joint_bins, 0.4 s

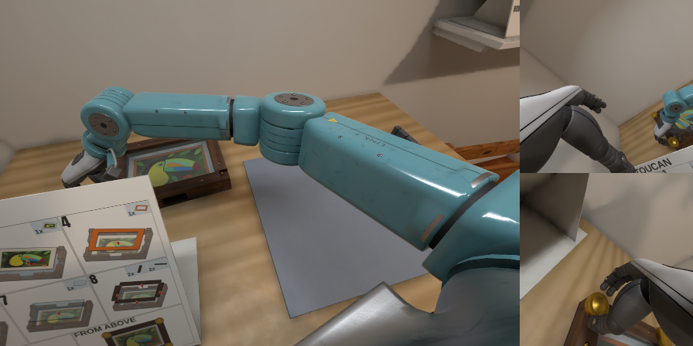R joints 92 -2 -82 61 82 -55 -7, 573 135 69, -1 1 -100, 38 93 1, 46, tips 15 15 124, 24 77 125, 6 77 125. L joints 22 139 51 116 118 -72 59, 387 190 483, 31 0 -95, -95 0 -31, 96, tips 15 12 123, 21 -106 124, 4 -106 125. Torso joints 209. Base. Head -28 49. Camera 180 -36 459, 58 -31 -75, -47 -88 0

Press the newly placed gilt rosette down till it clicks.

130 132 127 136 126 125 133 133 128 129 128 128 128 128 128 128 128 128 128 128 128 128 128 128 255 128 128 128 128 128 128 128 128 128 128 128 128 128 128 128
